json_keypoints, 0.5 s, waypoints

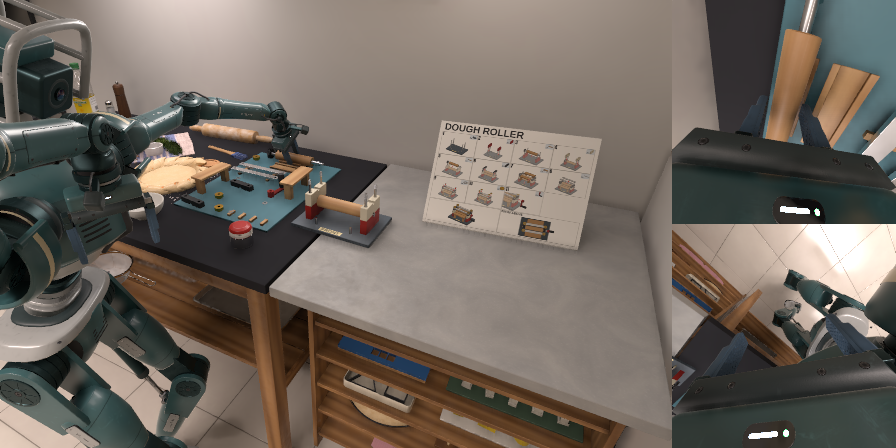R 198 -122 1133, 0 0 -100, -84 -54 0, 110. L 440 750 937, 20 37 -91, -44 -80 -42, 45. Base. Camera 574 -771 1573, 2 85 -52, 100 -2 0
{"right": {"points": [198.4, -121.4, 1252.8, 253.2, -87.0, 1132.7, 143.4, -156.7, 1133.0]}, "left": {"points": [416.5, 705.7, 1046.2, 426.1, 724.3, 923.7, 454.3, 775.7, 950.8]}, "base": [0.0, 0.0, 0.000]}

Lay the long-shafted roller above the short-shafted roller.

{"right": {"points": [199.7, -119.8, 1253.0, 254.2, -85.5, 1132.7, 144.5, -155.3, 1133.4]}, "left": {"points": [417.4, 707.0, 1040.3, 437.2, 744.1, 927.4, 446.1, 760.5, 936.3]}, "base": [-0.1, -0.1, 0.000]}
